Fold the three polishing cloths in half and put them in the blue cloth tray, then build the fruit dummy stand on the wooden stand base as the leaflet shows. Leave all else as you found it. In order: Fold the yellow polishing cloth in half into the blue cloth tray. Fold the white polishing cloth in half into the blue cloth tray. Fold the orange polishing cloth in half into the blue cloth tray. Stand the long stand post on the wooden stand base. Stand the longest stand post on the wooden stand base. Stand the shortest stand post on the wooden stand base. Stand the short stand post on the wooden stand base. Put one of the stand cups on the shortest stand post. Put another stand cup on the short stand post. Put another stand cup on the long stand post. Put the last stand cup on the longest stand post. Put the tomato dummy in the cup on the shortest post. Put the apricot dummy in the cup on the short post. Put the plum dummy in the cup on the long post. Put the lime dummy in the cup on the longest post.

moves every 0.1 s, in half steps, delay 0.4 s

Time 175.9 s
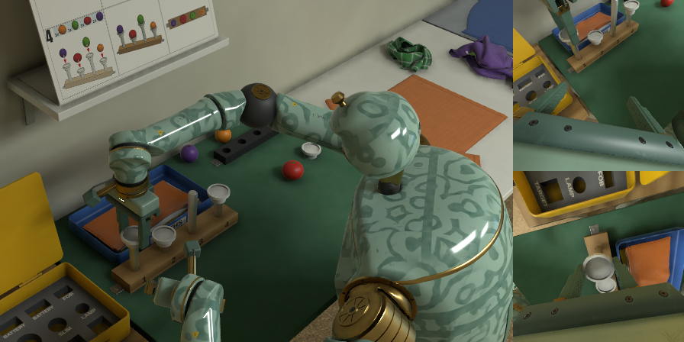C538 R453765530500600500425500566050e512707571 L481762492483567572597525499109e508754388

hold
hold
R500510500
R500502500501500499514
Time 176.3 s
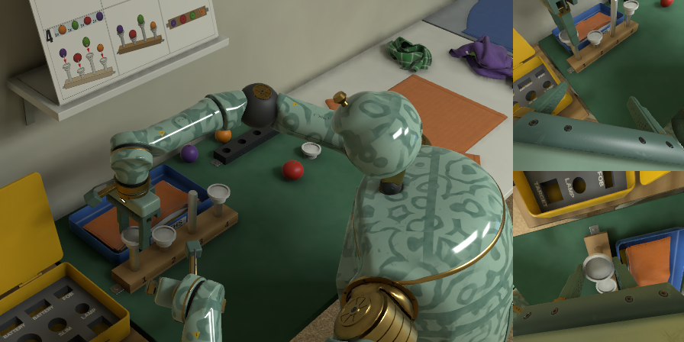C538 R453766530499600500425500566050e512707572 L481762491483567572597525499109e508754388

R500500500
R503496500500500500506
R503490500
R501486499
R500478500
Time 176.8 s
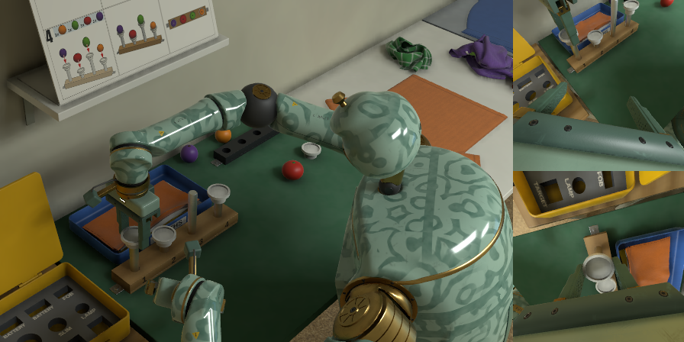C538 R453766530500600500425500566062e512707572 L481762492483567572597525499109e508754388

R500466500
R501456499
R501456499
R501472501
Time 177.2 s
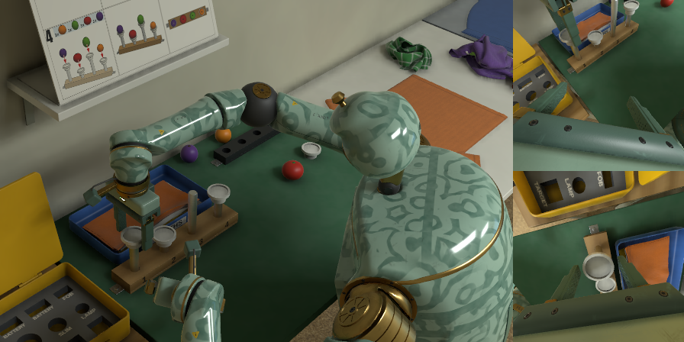C538 R453764530500600500425500566068e512707572 L481762492483567572597525499109e508754388

hold
hold
hold
R519492515
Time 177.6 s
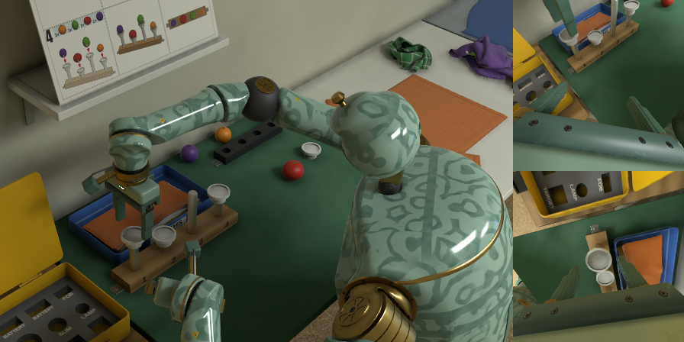C538 R453756530500600500425500566068e513702570 L481762492483567572597525499109e508754388

R535486533
R545484548
R553486554
R559488560
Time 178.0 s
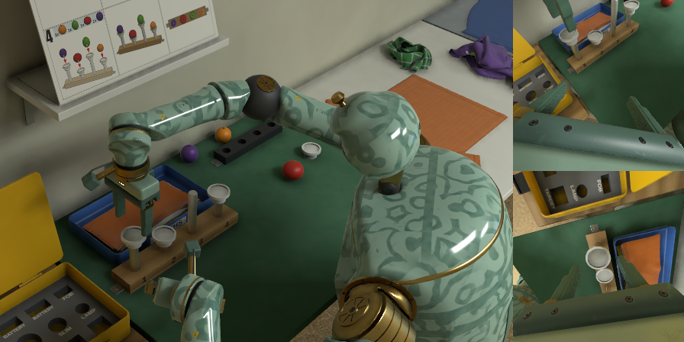C538 R453755530500600500425500566068e513701570 L481762492483567572597525499109e508754388

R563490565
R565494568
R565498568
R564500569500500497500
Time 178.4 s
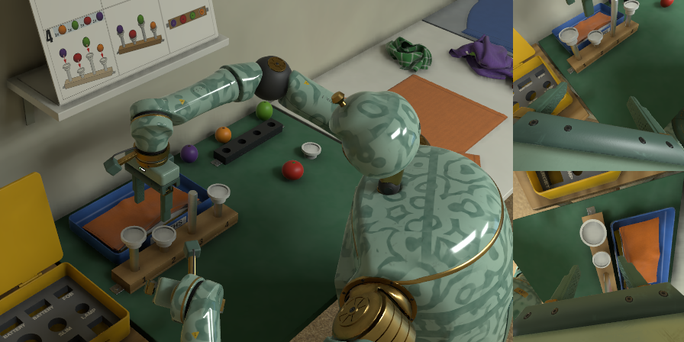C538 R463752540499600500425499566068e518698584 L481762492483567572597525499109e508754388

R565498570
R564498569
R565502568
R564504569
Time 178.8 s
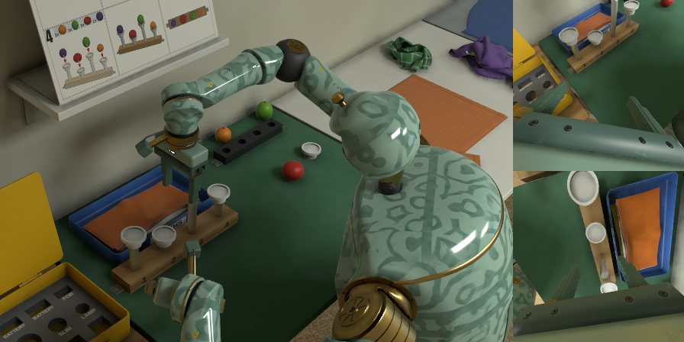C538 R476752554499600500425499566068e529696601 L481762492483567572597525499109e508754388

R562508570
R561510569
R561514569
R560518570
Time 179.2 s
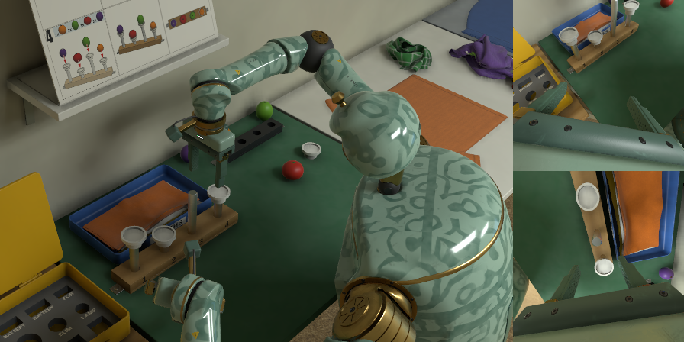C538 R489752569499600500425500566068e543697615 L481762492483567572597525499109e508754388

R560518570
R560518570
R560518570
R560520570
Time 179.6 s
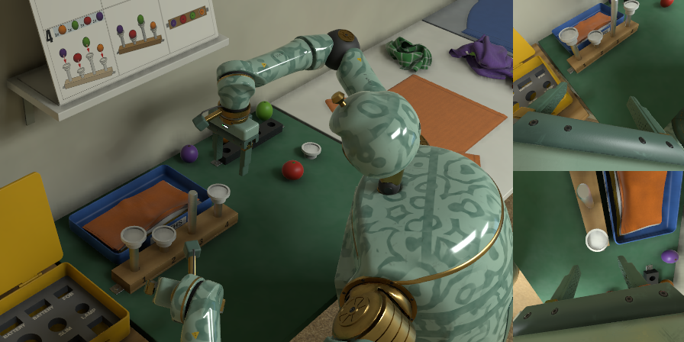C538 R502755584499600500425500566068e558701625 L481762492483567572597525499109e508754388

R560520570
R560520570
R557520570
R557522570
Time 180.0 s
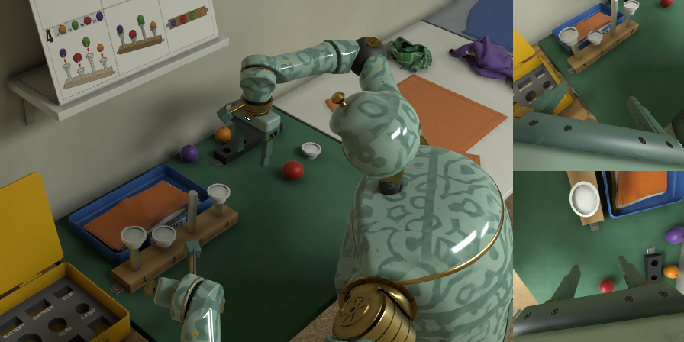C538 R514759599499600500425500566068e576708632 L481762492483567572597525499109e508754388

R557522570
R555524571
R554526573e556548485
R554528573e552546483
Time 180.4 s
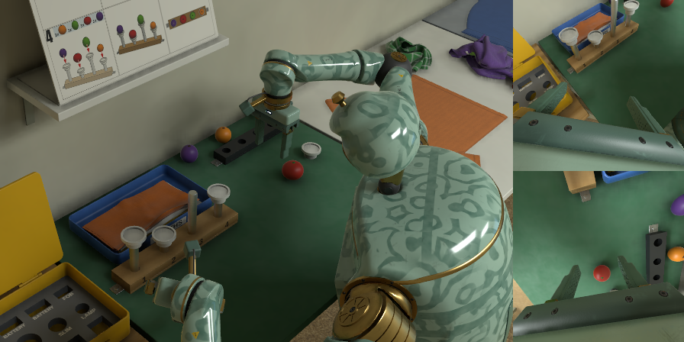C538 R526763614499600500425500566068e593717634 L481762492483567572597525499109e508754388

R552530571e551538482
R552530571e545528481
R553532568e538522482
R546534561
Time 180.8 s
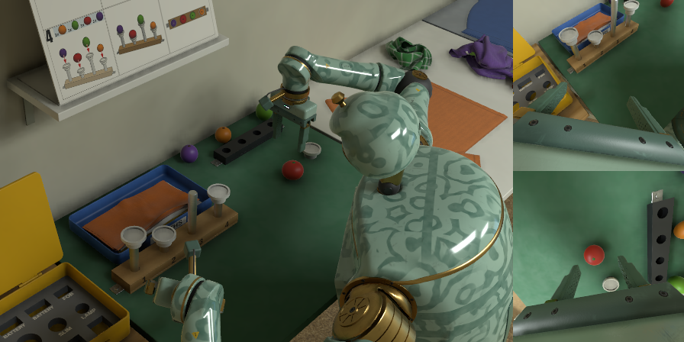C538 R537769629499600500425500566068e607728632 L481762492483567572597525499109e508754388

R541538552
R532536542500500500500
R524532530
R513518515
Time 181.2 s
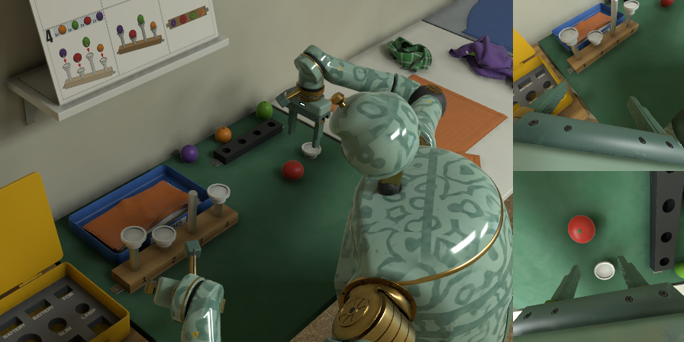C538 R547775643500600500425500566068e616735628 L481762492483567572597525499109e508754388

hold
hold
hold
R500504500
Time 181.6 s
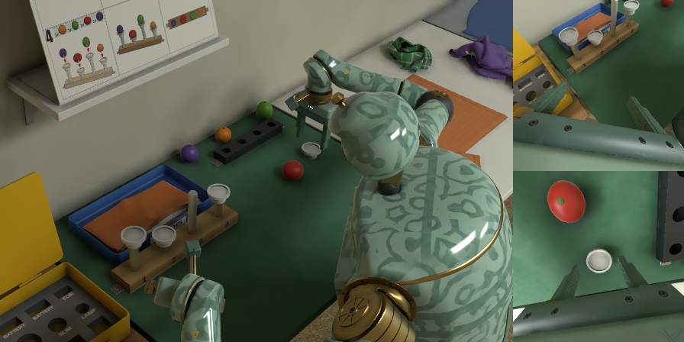C538 R553783651500600499425500566068e621737626 L481762492483567572597525499109e508754388

R500510500500500500496
R501518501
R503522500
R503524500
R501524499
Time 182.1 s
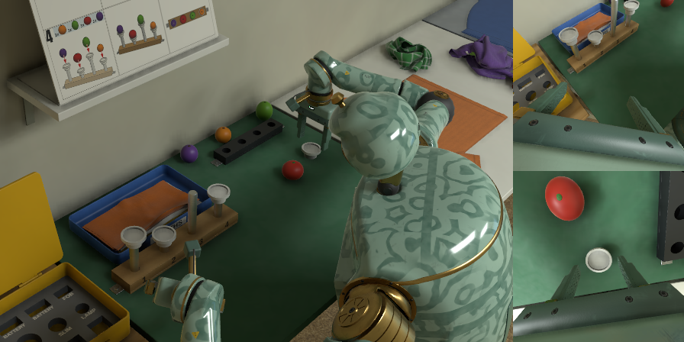C538 R553783651500600500425500566068e621737625 L481762492483567572597525499109e508754388

R500518500
R500510500
hold
R501500499
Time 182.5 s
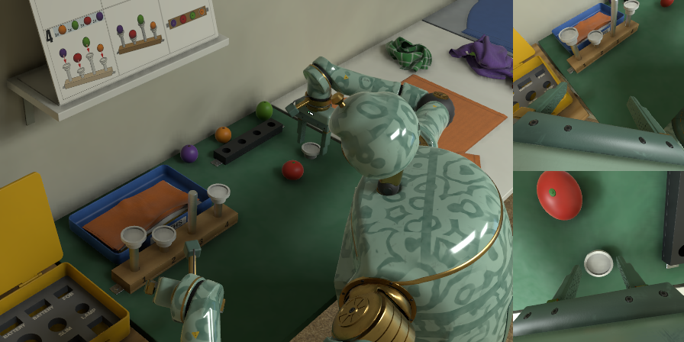C538 R554788651500600500425500566064e621738625 L481762492483567572597525499109e508754388

hold
hold
R500500500500500500490
hold
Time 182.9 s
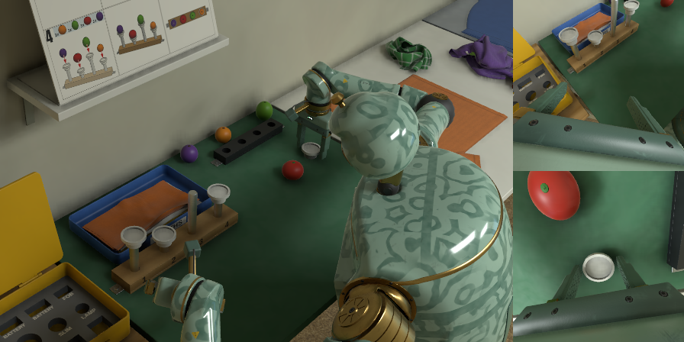C538 R553790651500600500425500566064e621738625 L481762492483567572597525499109e508754388

hold
hold
R500498500500500500460
R500498500500500500460
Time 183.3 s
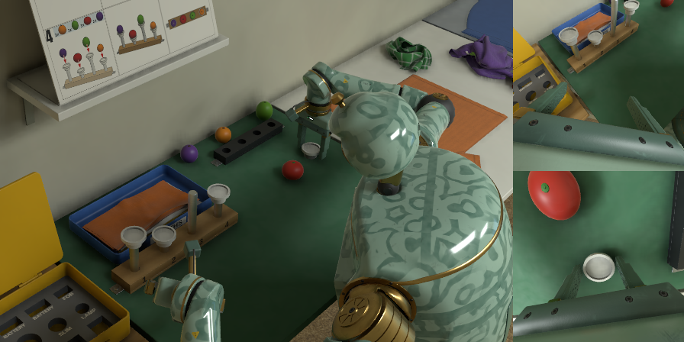C538 R554791651500600500425500566054e621738625 L481762492483567572597525499109e508754388

R501500499500500500490
R501500499500500500490
R500498500500500500490
R500498500
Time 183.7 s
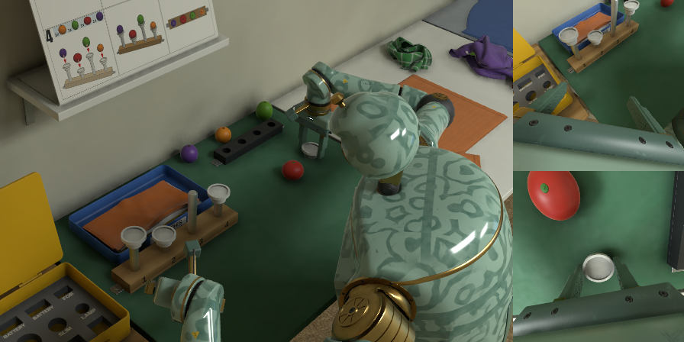C538 R553791651500600500425500566051e621738625 L481762492483567572597525499109e508754388

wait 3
R500494500
R500486500
R501478499
R501472499
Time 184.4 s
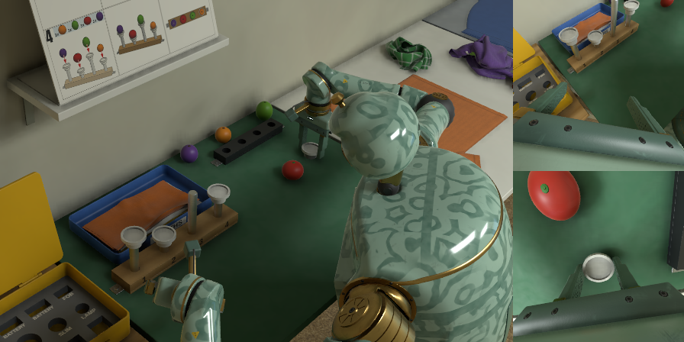C538 R553791651500600500425500566051e621738625 L481762492483567572597525499109e508754388

R496464493
R488454484
R480448475
R472446466
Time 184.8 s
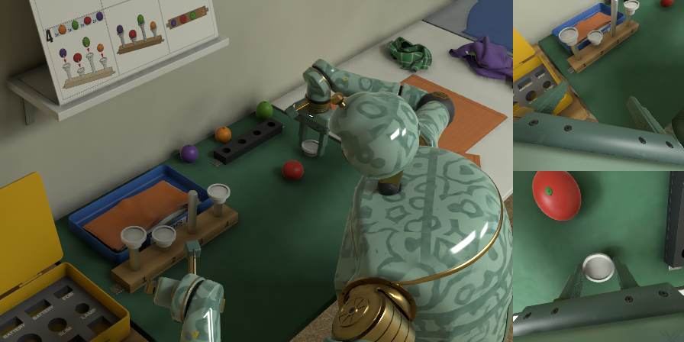C538 R553788651500600500425500566051e621737625 L481762492483567572597525499109e508754388

R466450455
R459456445e465488515
R454462439
R450466437500500500500
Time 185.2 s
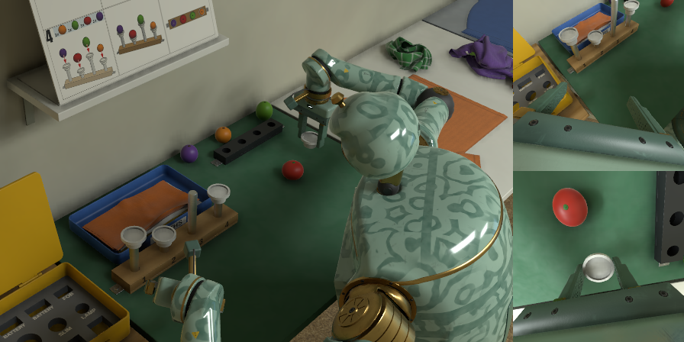C538 R551779648500600500425500566051e620734626 L481762492483567572597525499109e508754388

R450468435
R450468435
R450468435
R449470436
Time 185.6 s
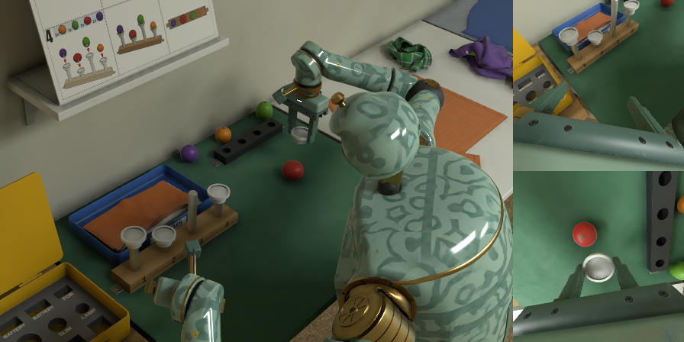C538 R543769637500600500425500566051e613731630 L481762492483567572597525499109e508754388

R447472434
R447472434
R447476434
R446478433e430456493
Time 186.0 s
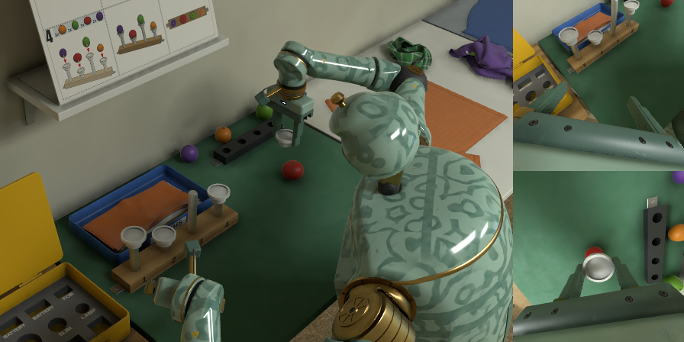C538 R532763623500600501425500566051e602724633 L481762492483567572597525499109e508754388

R443480433e427454490
R443480433
R444482434
R444482434
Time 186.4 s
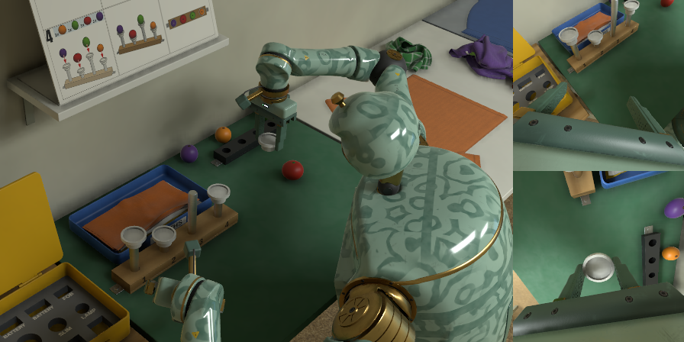C538 R521757609500600501425500566051e588715634 L481762492483567572597525499109e508754388

R443482433
R443484433
R443486433
R443486433
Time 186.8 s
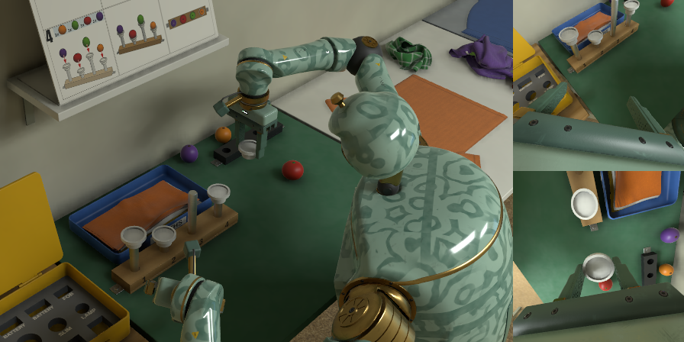C538 R509753595501600500425500566051e571706631 L481762492483567572597525499109e508754388

R442490434
R443496436
R447502440
R454506448
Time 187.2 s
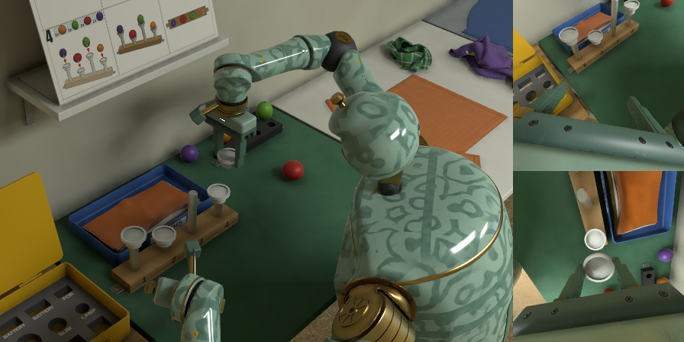C538 R497750581501600500425500566051e555701624 L481762492483567572597525499109e508754388

R464512462
R477516477
R489512491
hold
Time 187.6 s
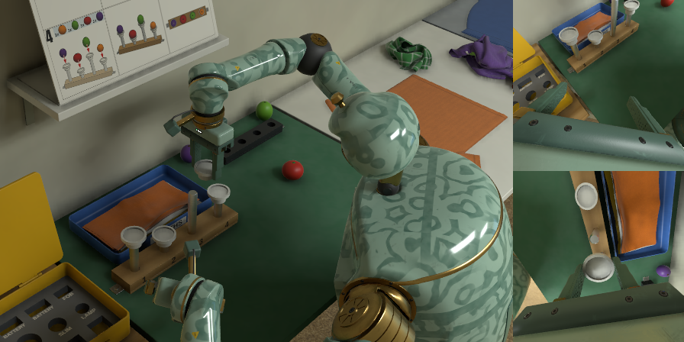C538 R486749567501600500425501566051e540699614 L481762492483567572597525499109e508754388

hold
R501498499
hold
hold
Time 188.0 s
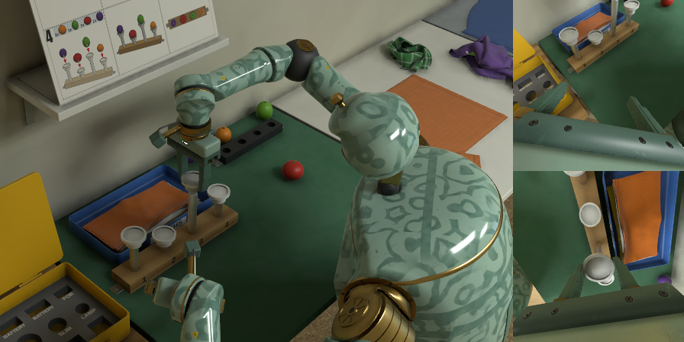C538 R480752561500600500425500566051e535701610 L481762492483567572597525499109e508754388

R501506501
R504512502
R503514500
R501512499
R500512500
R501512501
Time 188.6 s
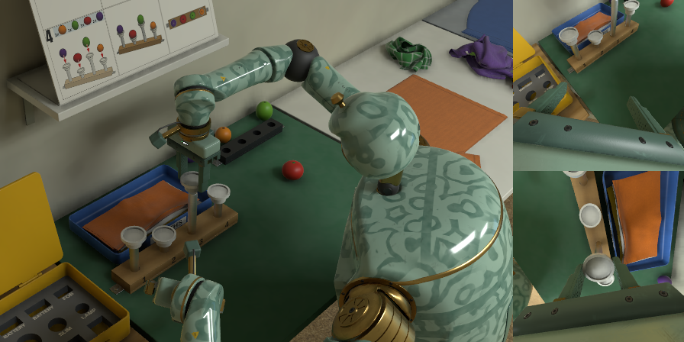C538 R480752561500600500425500566051e535701610 L481762492483567572597525499109e508754388

R503512500
R501510499
R501510499
R501512499
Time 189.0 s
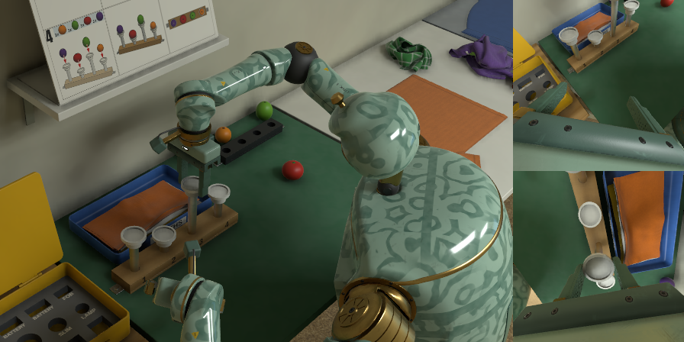C538 R481755561500600500425500566051e534703610 L481762492483567572597525499109e508754388

R501512501
R501512501
R503514500
R501520501
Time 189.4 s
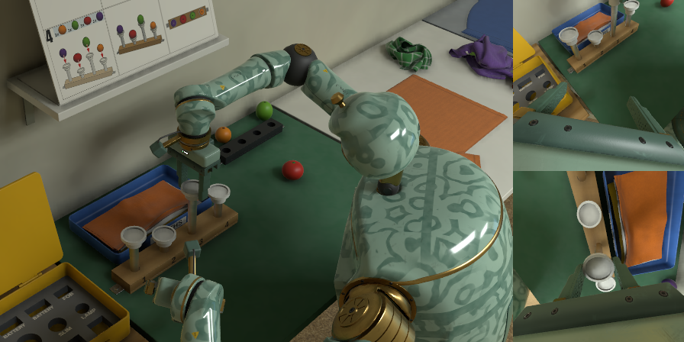C538 R481758561500600500425500566051e534704610 L481762492483567572597525499109e508754388

hold
hold
R501520501
hold
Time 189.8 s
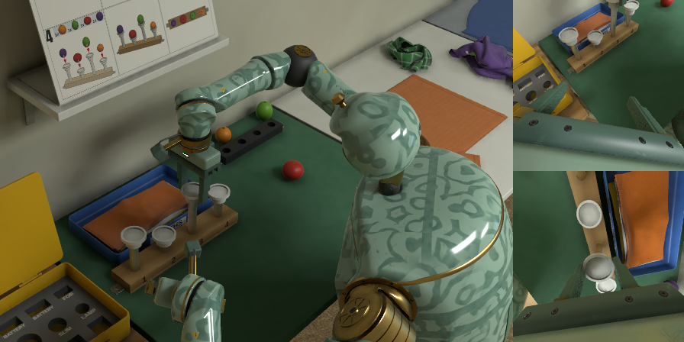C538 R481759561499600500425500566051e534705611 L481762491483567572597525499109e508754388

R501518501
R501510501
R501502501501500499513
R501500501
R500496500500500500504
R500490500
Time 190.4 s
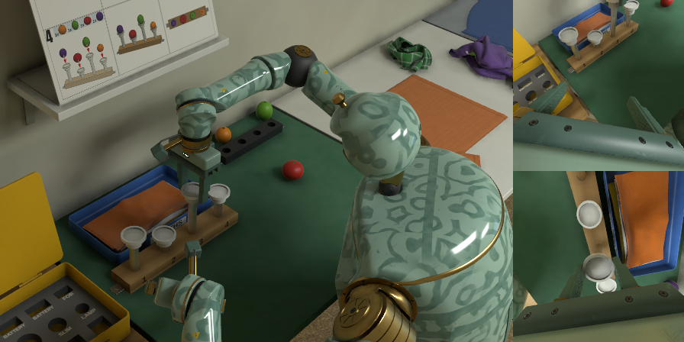C538 R481759561499600500425500566051e534705611 L481762491483567572597525499109e508754388

R500488500
R503478500
R503466500
R500456500
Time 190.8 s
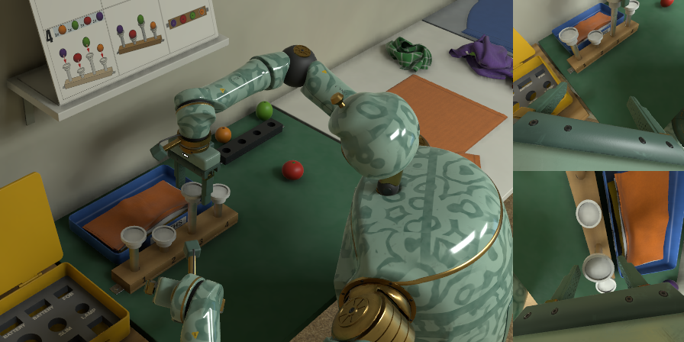C538 R481759561500600500425500566068e534705611 L481762492483567572597525499109e507754388

R500456500
R500472500
hold
hold
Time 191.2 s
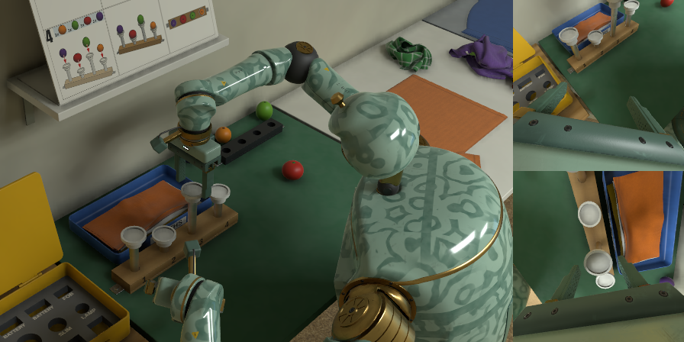C538 R481754561500600500425500566068e535702610 L481762492483567572597525499109e508754388

hold
R517500517
R535500533500500500504
R548500548
R552502556
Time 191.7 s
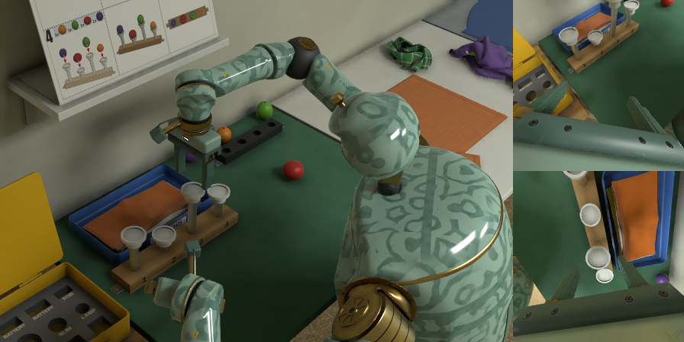C538 R481749561500600500425500566068e535699609 L481762492483567572597525499109e508754388

R557508562
R561514563
R561520563
R561522563501500499503
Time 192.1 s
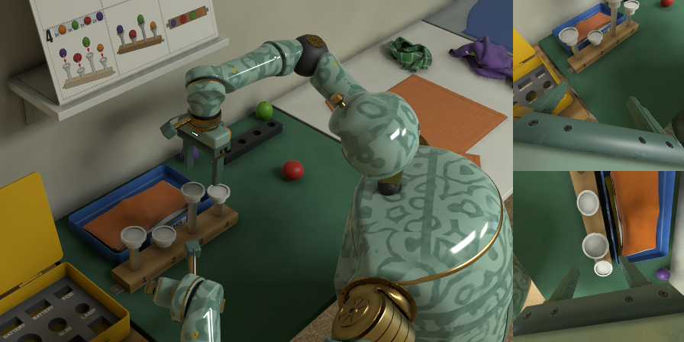C538 R487749567500600500425500566072e541700615 L481762492483567572597525499109e508754388

R561524563
R561526563
R561526563499500499500
R561526563
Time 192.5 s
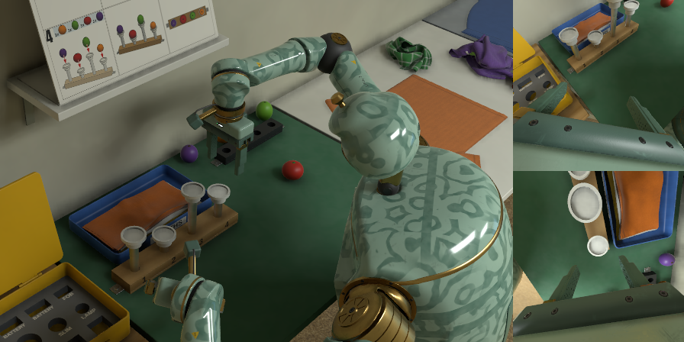C538 R499752581499600500425500566072e556703625 L481762492483567572597525499109e508754388

R559526563
R559528563
R560530562
R559534560501500499503
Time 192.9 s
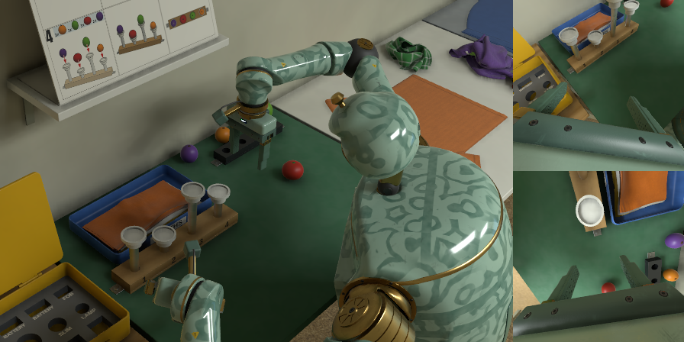C538 R511758594499600500425500566075e574710632 L481762492483567572597525499109e508754388

R556536560
R555538559
R551540554
R542540548
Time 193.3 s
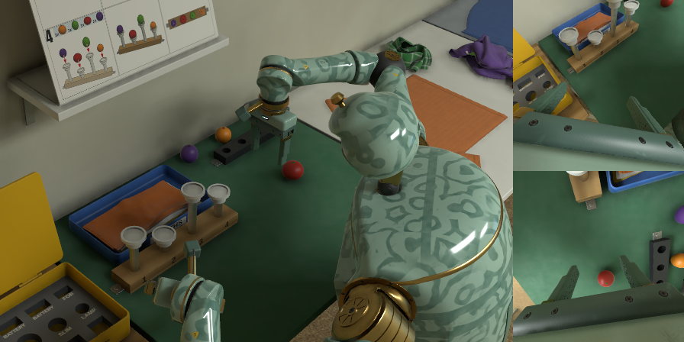C538 R524764608499600499425500566075e591718634 L481762492483567572597525499109e508754388

R532536536e536524487
R524532524e526520490
R512518513e513514494
R504506504e504504499
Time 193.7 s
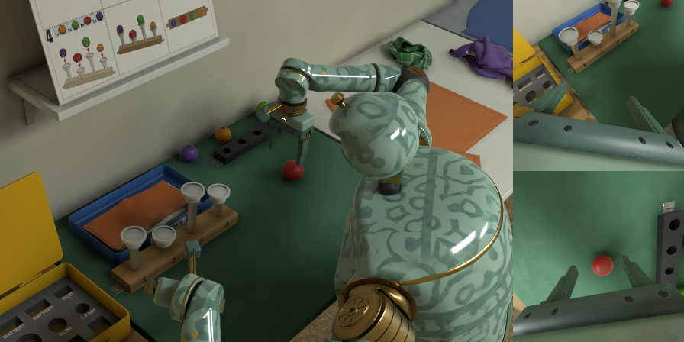C538 R535772620500600499425500566078e606726632 L481762492483567572597525499109e508754388

hold
hold
hold
hold
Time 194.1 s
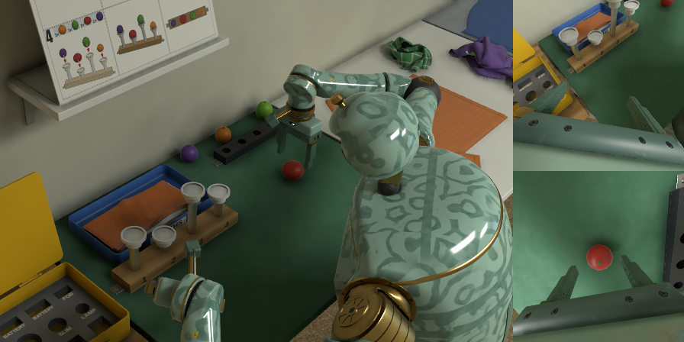C538 R540779626500600500425500566078e612731630 L481762492483567572597525499109e508754388

R500504500
R500510500
R500518500
R500524500500500500497
R500526500
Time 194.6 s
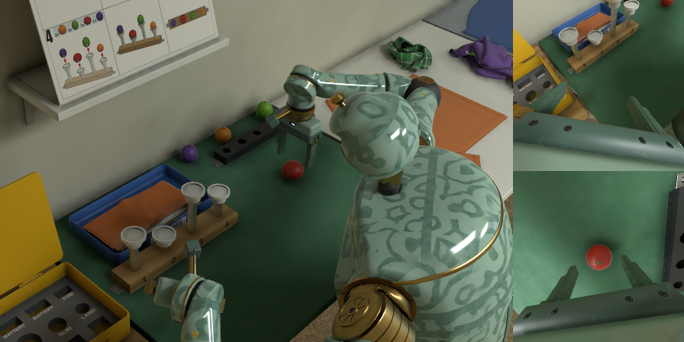C538 R540779626500600500425500566078e612730630 L481762492483567572597525499109e508754388

R500524500
R501524499
R501524499500500500497
R501520499
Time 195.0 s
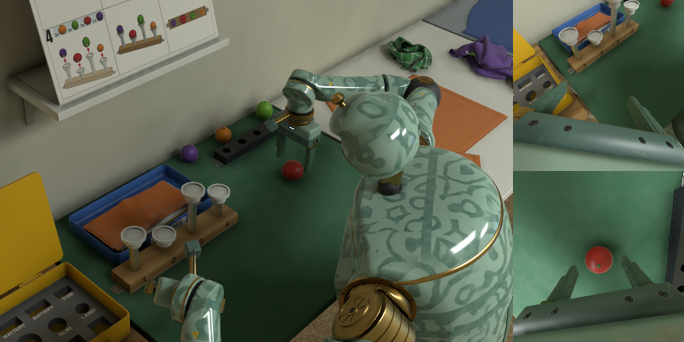C538 R540783626500600500425500566075e612730630 L481762492483567572597525499109e508754388

R500510500
R500504500
hold
hold
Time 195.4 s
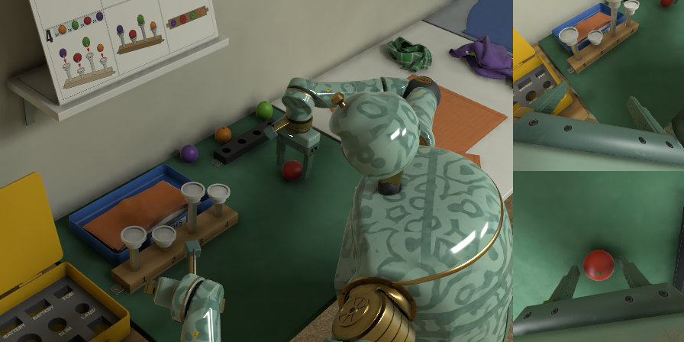C538 R540788626500600500425500566072e612730630 L481762492483567572597525499109e508754388

hold
R500498500500500500496
hold
R501498499500500500496
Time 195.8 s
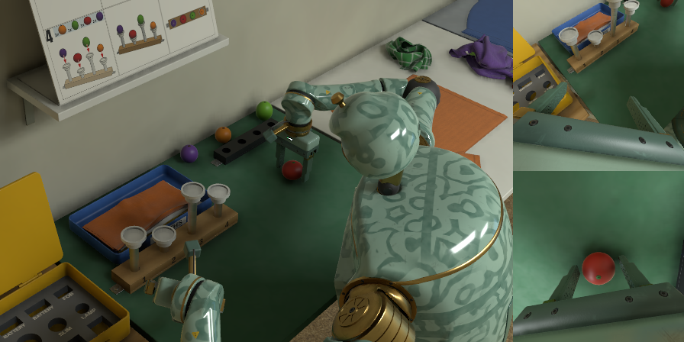C538 R540790626500600500425500566072e612730630 L481762492483567572597525499109e508754388

R501500499
R500500500501500501495
hold
hold
R503498500499500501496
